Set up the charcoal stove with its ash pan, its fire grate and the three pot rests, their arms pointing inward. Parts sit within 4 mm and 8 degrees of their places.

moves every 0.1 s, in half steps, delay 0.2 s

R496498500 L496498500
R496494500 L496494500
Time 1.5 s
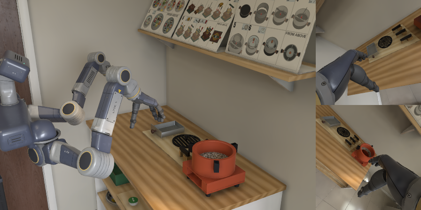C521 R488629550500600500578500562096t515488623i521606624m504606625r487607622l472604602e450638489 L449644673500600500421500438096t515512623i521394624m504394625r487393622l472396602e402643607

R496482500e502486501 L497484501e499486502
R497468501e500470500 L497470501e500470500
R496456500e501460503 L496456500e499460502
R496452500e502458505 L496452500e500458504
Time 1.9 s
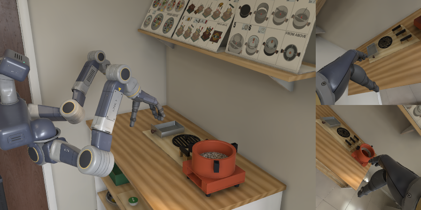C521 R488625550500600500578500562096t515488623i521606624m504606625r487607622l472604602e450635489 L449640673500600500421500438096t515512623i521394624m504394625r487393622l472396602e402639607

R496452500e503458503 L496454500e500458504
R497456501e502458501 L496456500e499458502
R498458499e500460500 L496458500e500460500
R496460499e500462500 L496460499e500462500
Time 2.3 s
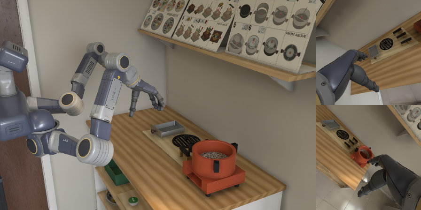C521 R488615550500600500578500562096t515488623i521606624m504606625r487607622l472604602e450625490 L449630673500600500421500438096t515512623i521394624m504394625r487393622l472396602e402630608

R496462500e500464500 L498462499e500462500
R496462500e502464501 L497462501e499462502
R496460500e502462501 L496462500e501462503
R496460500e502462501 L496460500e500462500
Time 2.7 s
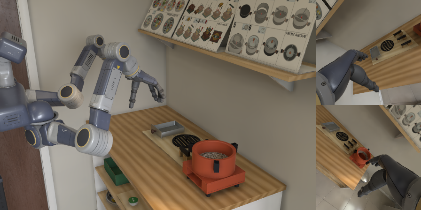C521 R488606550500600500579500562096t515488623i521606624m504606625r487607622l472604602e450616490 L449621672500600500421500438096t515512623i521394624m504394625r487393622l472396602e402621608

R496466500e501466498 L496466500e501466498
R496480500e501480498 L496480500e501478498
hold
hold
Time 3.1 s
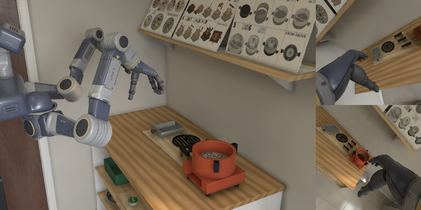C521 R488600550500600500578500562096t515488623i521606624m504606625r487607622l472604602e450609489 L449615673500600500421500438096t515512623i521394624m504394625r487393622l472396602e402614607

R497496501
hold
hold
E507504
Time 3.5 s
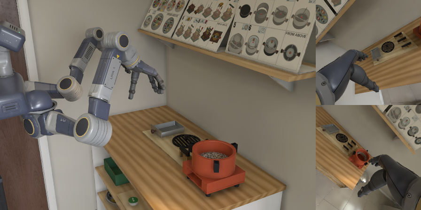C521 R488600550500600500579500562096t515488623i521606624m504606625r487607622l472604602e450609489 L449615673500600500421500438096t515512623i521394624m504394625r487393622l472396602e402614607

E529516
E561533
E592550
E609559
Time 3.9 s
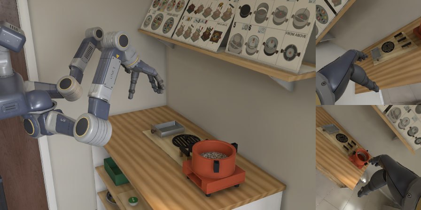C521 R488600550500600500578500562096t515488623i521606624m504606625r487607622l472604602e450609489 L449615672500600500421500438096t515512623i521394624m504394625r487393622l472396602e402614607

E607558
E586547
E553529
hold
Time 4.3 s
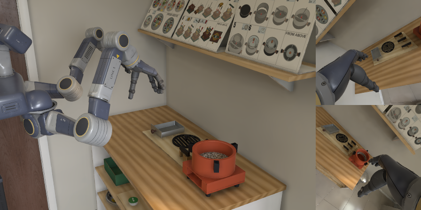C521 R488600550500600500578500562096t515488623i521606624m504606625r487607622l472604602e450609489 L449615673500600500421500438096t515512623i521394624m504394625r487393622l472396602e402614607

hold
hold
hold
hold
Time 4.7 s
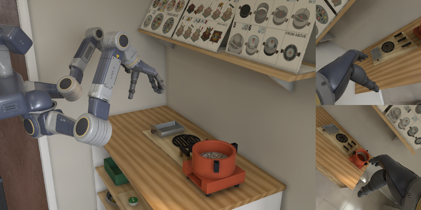C521 R488600550500600500578500562096t515488623i521606624m504606625r487607622l472604602e450609489 L449615673500600500421500438096t515512623i521394624m504394625r487393622l472396602e402614607

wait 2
Lr500503501
Li501500500m501500500r500525500l501510505
Li502500500m502500500r501555484l504540505
Lr502560458l507563484
Li502500500r502540445l506553458
Lr501514460l502526456
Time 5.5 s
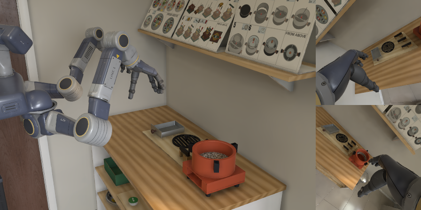C521 R488600550500600500578500562096t515488623i521606624m504606625r487607622l472604602e450609489 L449615673500600500421500438096t515512623i523395624m506394625r488446607l476435607e402614607

Lr501502483l501504471
Lr501500496
R496502500 Lt500495501i500508501m500505500l501500495
R491516501505496497500e489518481 Lt500488501i500515501m500512500
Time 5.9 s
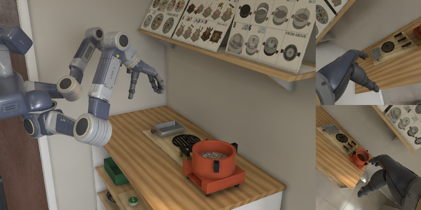C521 R488600550500600500578500562096t515488623i521606624m504606625r487607622l472604602e450609489 L449615673500600500421500438096t515512623i524395624m506394625r490460567l479461562e402614607

R486534499510492494500e471530459 Li500514501m500512500
R479554496515490491500e460554450 Lt500487500i500511500m500512500
R476566498519486489500e461582456 Lt500487500i500511500m500512500e500500500
R473570502519482489500e469604472 Lt500488500i500504500m500512500
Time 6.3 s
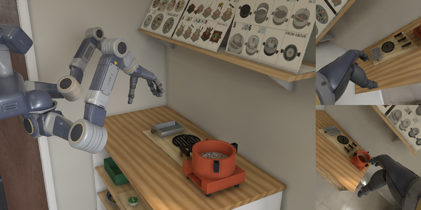C521 R486607550504600507575492565096t515488623i521606624m504606625r487607622l472604602e445616482 L449615673500600500421500438076t515500624i524410626m506407625r491460566l479461559e402614607

R473566505517484490500 Lt500494500i500504500m500505500
R478552506514486492500e484590505 Lt499500500i500500499
R484532508507490493500e493564511 Lt500491500i500506500m500503500r500500499l500499499
R489514505502494496500e497530507 Lt500499500i500501500m500501500l500499500
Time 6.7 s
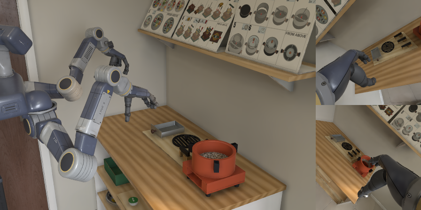C521 R481621551511597520566478572096t515488623i521606624m504606625r487607622l472604602e439638478 L449615672500600500421500438058t515489624i524417625m506416625r491460566l479461559e402614607

R494502501e498508501 Lt501488499i500506500m500507499r500500498l500500499
Lt500503500i500499500m500501500r499500500l500500501
hold
Lr500500501
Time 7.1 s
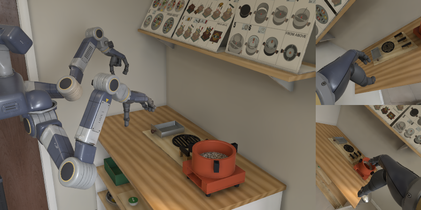C521 R481623552512597522563476574096t515488623i521606624m504606625r487607622l472604602e438642479 L449615673500600500421500438046t515482624i524421625m506421625r490460565l479461559e402614607

hold
R496498500 L494498501
R494496501
hold
hold
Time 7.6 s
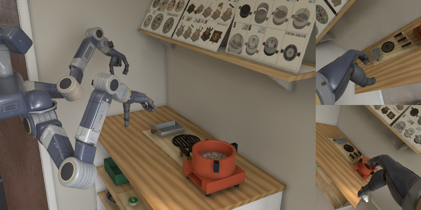C521 R481623552512597522563476574096t515488623i521606624m504606625r487607622l472604602e438641479 L449615673500600500421500438054t515488624i524419625m506419625r490460566l478461560e402614607

hold
B501500496
B502499485
B504499470
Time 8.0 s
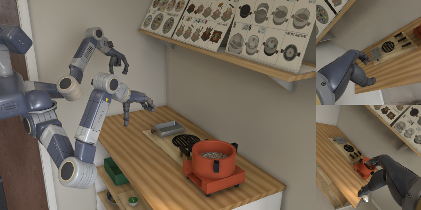C521 R480623551512597522564476573096t515488623i521606624m504606625r487607622l472604602e438641479 L449615672500600500421500439054t515488624i524419625m506419625r490460566l478461560e402614607

R498500497 B506499456
B508498445
B509497437
B509497432
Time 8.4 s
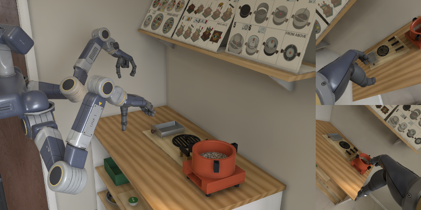C521 R480623535514597520572476565096t515488623i521606624m504606625r487607622l472604602e428641469 L464615659500600500414500449054t515488624i524419625m506419625r490460566l478461560e409614600

B509497429
B509497430
B509498435
L495498503 B508498443
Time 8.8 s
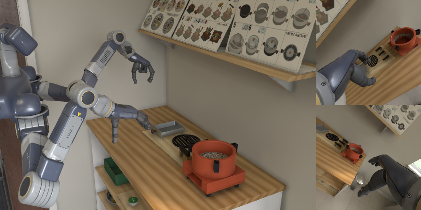C521 R475623508518597517585476548096t515488623i521606624m504606625r487607622l472604602e410641454 L486615633500600500405500468054t515488624i524419625m506419625r490460566l478461560e419614587

B507498453
R497498505500500500500 B505499466
B503499480
hold
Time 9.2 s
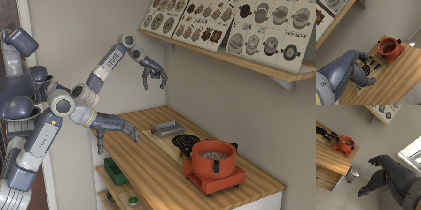C521 R468623491520597514591476535096t515488623i521606624m504606625r487607622l472604602e396641447 L497615613500600500401500483054t515488624i524419625m506419625r490460566l478461560e425614577

hold
hold
hold
hold
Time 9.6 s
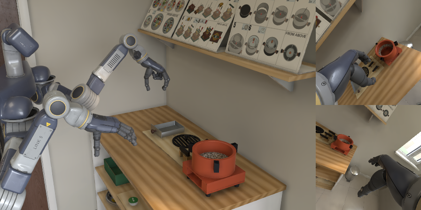C521 R467623490521597514591476534096t515488623i521606624m504606625r487607622l472604602e395641446 L498614611500600500401500484054t515488624i524419625m506419625r490460566l478461560e425613576

hold
L500498504501500498500
L504496514503498495500
L513494526508496491500e513516514
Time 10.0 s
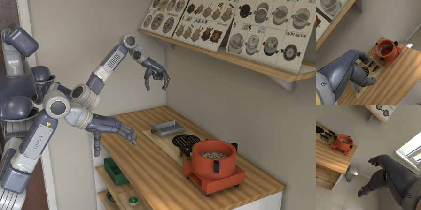C521 R467623490521597514591476534096t515488623i521606624m504606625r487607622l472604602e395641447 L498614611500600500401500484054t515488624i524419625m506419625r490460566l478461560e425614576

L524490539511496485500e518524522
L534486549516496479500e523532529
L541482561521494475500e524540534
L545476570526494471500e525546544
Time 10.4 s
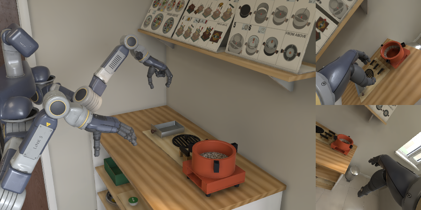C521 R467623490521597514591476534096t515488623i521606624m504606625r487607622l472604602e395641446 L504612619511599509402512482054t515488624i524419625m506419625r490460566l478461560e429618580

L548472573531496467500e526556552
L550470574534498464500e526562563
L549470572537500464500e521570572
L549474567541502464500e515572578
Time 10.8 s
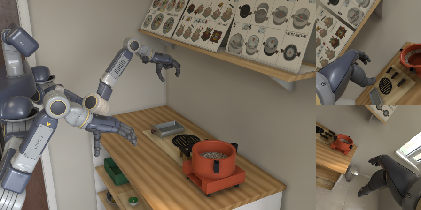C521 R467623490521597514591476534096t515488623i521606624m504606625r487607622l472604602e395641447 L516606635533589532409539484054t515488624i524419625m506419625r490460566l478461560e434630592

L548482557543506465500e505582588
L546496545542512467500e495584596
L544514532540518470500e483584598
L537536519538522473500e469584598
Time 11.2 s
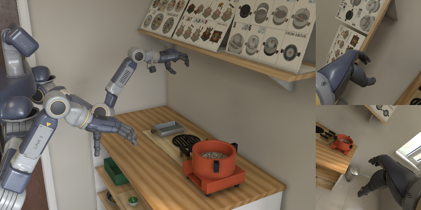C521 R467623490521597514591476534096t515488623i521606624m504606625r487607622l472604602e395641447 L529602648555564554422563505054t515488624i524419625m506419625r490460566l478461560e436646611

L531558515529524477500e457580600
L518576524518522485500e451568598
L504586549504514493500e449550597
L494588575490506501500e451532594
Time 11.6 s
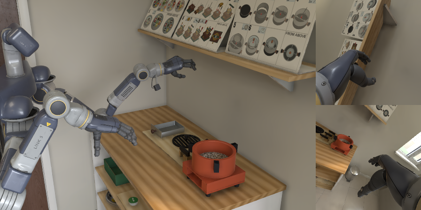C521 R467623490521597514591476534096t515488623i521606624m504606625r487607622l472604602e395642447 L537612652572541556436570531054t515488624i524419625m506419625r490460566l478461560e428663632

L484588597482500508500e451518590
L476592606479494513500e450510584
L468598608475492516500e445508577
L457602607473490515500e441508570
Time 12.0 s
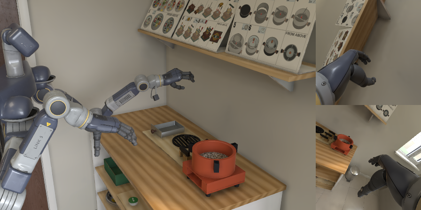C521 R467623490521597514591476534096t515488623i521606624m504606625r487607622l472604602e395642447 L534633671570551551432570523054t515488624i524419625m506419625r490460566l478461560e417668652

L448602604473488515500e436506563
L442604598471486514500e436504556
L437602593470486513500e436504547
L432600586470486513500e439504539
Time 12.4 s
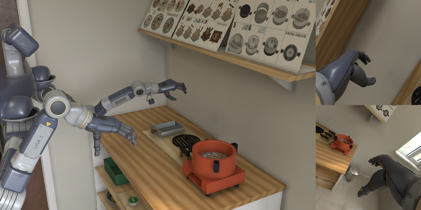C521 R467623490521597514591476534096t515488623i521606624m504606625r487607622l472604602e395642447 L524657694559568544424565503054t515488624i524419625m506419625r490460566l478461560e403670666

L430594575472484512500e440504532
L430588566473484510500e444504526
L431580557474484508500e450502520
L434570550475484507500e454502515
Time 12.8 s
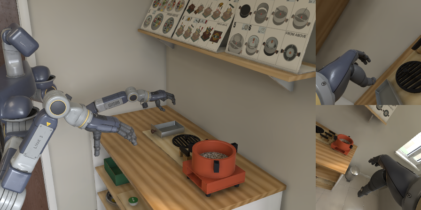C521 R467623490521597514591476534096t515488623i521606624m504606625r487607622l472604602e395642447 L508679711548581534420556480054t515488624i524419625m506419625r490460566l478461560e389672673

L439562541478486506500e461502512
L447552532483488506500e466500508
L457542524486490504500e473500507
L465532517489492503500e479500504
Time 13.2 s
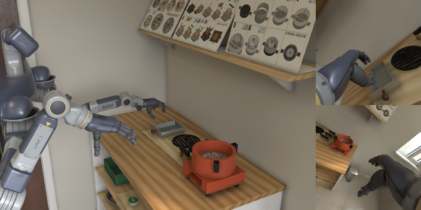C521 R467623490521597514591476534096t515488623i521606624m504606625r487607622l472604602e395641447 L495694720541588525420547463054t515488624i524419625m506419625r490460566l478461560e379673676

L475520511492494502500e487500502
L487510506
hold
L497498501
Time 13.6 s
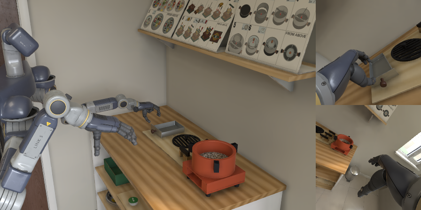C521 R467623490521597513591476534096t515488623i521606624m504606625r487607622l472604602e395642447 L490699723538590522421544456054t515488624i524419625m506419625r490460566l478461560e376673676

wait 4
L499498497
hold
L498498496498500499500
hold
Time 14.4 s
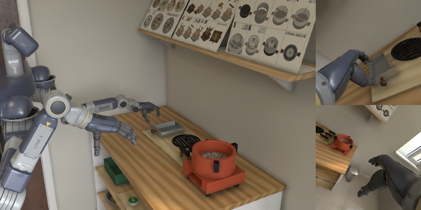C521 R467623490521597513591476534096t515488623i521606624m504606625r487607622l472604602e395642447 L490699723538590522421544457054t515488624i524419625m506419625r490460566l478461560e376673676

hold
L498502499
L498518499
L499532502
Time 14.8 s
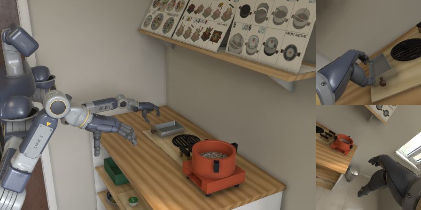C521 R467623490521597513591476534096t515488623i521606624m504606625r487607622l472604602e395642447 L490699722538590521422544456054t515488624i524419625m506419625r490460566l478461560e375673676

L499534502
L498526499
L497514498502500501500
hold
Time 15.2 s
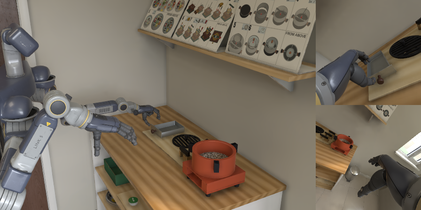C521 R467623490521597513591476534096t515488623i521606624m504606625r487607622l472604602e395642447 L490705723538590521421544456054t515488624i524419625m506419625r490460566l478461560e376675674

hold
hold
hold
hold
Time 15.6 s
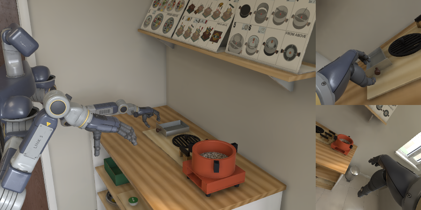C521 R467623490521597513591476534096t515488623i521606624m504606625r487607622l472604602e395642447 L490706723538590522421544457054t515488624i524419625m506419625r490460566l478461560e376675674

hold
L510500506500502500500
L523502513500504500500
L528504516500504500500
L528504516500504500500
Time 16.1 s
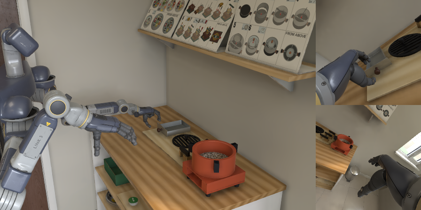C521 R467623490521597514591476534096t515488623i521606624m504606625r487607622l472604602e395642447 L492707724538590521421544458054t515488624i524419625m506419625r490460566l478461560e378673676

L522502515501504498500
L515500511501504498500
L507500504
hold
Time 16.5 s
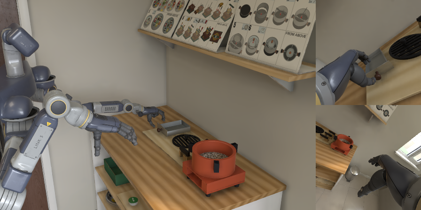C521 R467623490521597513591476534096t515488623i521606624m504606625r487607622l472604602e395642447 L498708727539590520419544460054t515488624i524419625m506419625r490460566l478461560e384667679

L497498501
hold
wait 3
L502530501
L504556505e523490500
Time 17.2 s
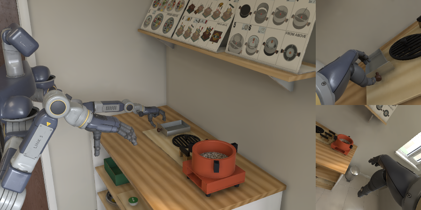C521 R467623490521597513591476534096t515488623i521606624m504606625r487607622l472604602e395642447 L498708727539590520419544461054t515488624i524419625m506419625r490460566l478461560e384667679

L502554504
L500534504
L498518499
hold
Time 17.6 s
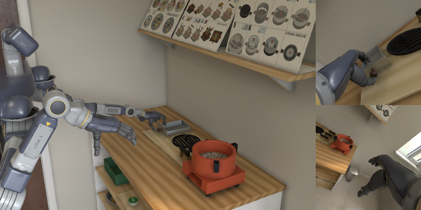C521 R467623490521597513591476534096t515488623i521606624m504606625r487607622l472604602e395642447 L499718728539590520419544461054t515488624i524419625m506419625r490460566l478461560e388665679

hold
hold
Lt500495500i500504500m500504500
Lt500494500i500505500m500505500
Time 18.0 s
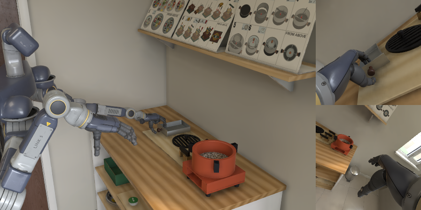C521 R467623490521597513591476534096t515488623i521606624m504606625r487607622l472604602e395642447 L499719728539590520419544461054t515488624i524419625m506419625r490460566l478461560e388665679

Li500505500
Lt500495500i500505500m500505500
Lt500496500i500505500m501505500
Lt500496500i500505500m501505500
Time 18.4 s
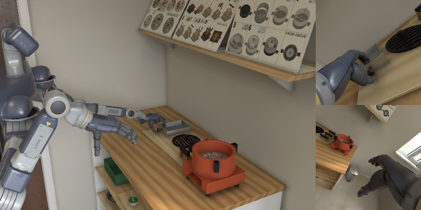C521 R467623490521597513591476534096t515488623i521606624m504606625r487607622l472604602e395642447 L499719728539590520419544461043t515482624i524424625m506424625r490460566l478461560e388665679

Lt500501500i500505500m500505500
Li500505500m500502500
Lt500494499i500503499m500503499
Lt501482496i499506498m500506497r500500498l501500498
Lt502472493i499510497m499511496r500500497
Lt503472492i498512497m499512496l501500497
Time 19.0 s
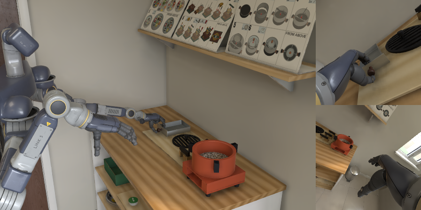C521 R467623490521597513591476534096t515488623i521606624m504606625r487607622l472604602e395642447 L499719728539590520419544461037t515481624i524430625m507429625r490460566l478461560e388665679

L498494499i498513497m499513496r500500497l501500497
L498480499t503473493i498514497r500500497
L499466495498500499500t502475493l500500498
L496448484r500500497l500500498
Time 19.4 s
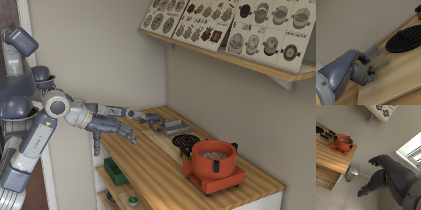C521 R467623490521597513591476534096t515488623i521606624m504606625r487607622l472604602e395642447 L499719728539590520419544461032t515477624i523430625m506430625r490460562l479461556e388665679

L488434468500498500500
L482434446501496498500m500513495r500500497l500499498
L477446427501494498500
L475464414501492498500
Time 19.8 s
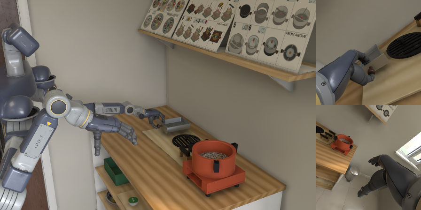C521 R467623490521597513591476534096t515488623i521606624m504606625r487607622l472604602e395641447 L498708723538590519419543459032t515477624i523430625m506430625r491460559l479461554e382671676

L473480406501492498500r499499499l500499498e477554448
L472490403500494500500
L472494403500494500500
L473498402501494498500r500499499l500499499
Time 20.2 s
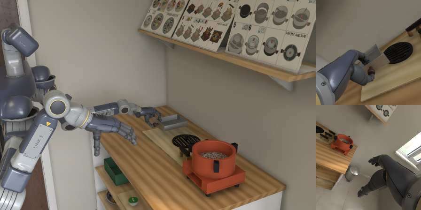C521 R467623490521597513591476534096t515488623i521606624m504606625r487607622l472604602e395642447 L492701704538590522422544455032t515477624i523430625m506430625r490460557l479459552e376683665

L473500399501494498500
L473500399502494501500
L473500399502496501500r500498499e485524441
L473500399500498500500e483518444
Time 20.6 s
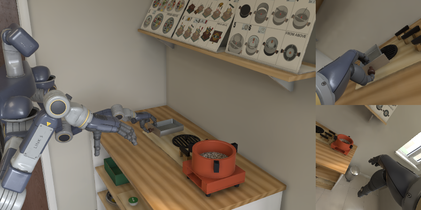C521 R467623490521597513591476534096t515488623i521606624m504606625r487607622l472604602e395641447 L486701684537590524425544450032t515477624i523430625m506430625r490459556l478458551e372692649

L473500402500496500500
L474502400
L473502399500498500500
L472500401
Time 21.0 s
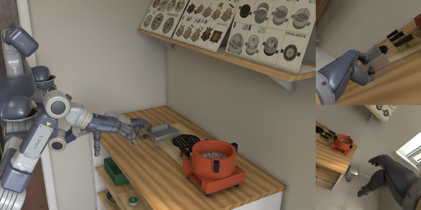C521 R467623490521597513591476534096t515488623i521606624m504606625r487607622l472604602e395641447 L480701663535590526427544447032t515477624i523430625m506430625r490457556l478458551e368695637

L472500403501498498500
L475500403
L477500404
L481500404500500500500e531496530
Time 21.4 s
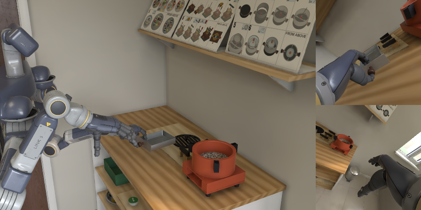C521 R467623490521597514591476534096t515488623i521606624m504606625r487607622l472604602e395641447 L474701641535590526428544446032t515477624i523430625m506430625r490457556l478458551e365697628

L488500403e558492547
L499502405
L508502405500504500500
L519502407500506500500
